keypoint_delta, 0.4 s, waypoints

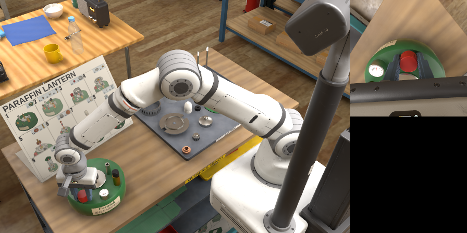R -289 988 667, 0 100 -1, -100 0 7, 31. Base. Camera 1074, 0 69 72, 100 0 0

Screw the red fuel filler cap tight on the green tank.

R499500500461501489541501515 B500500500
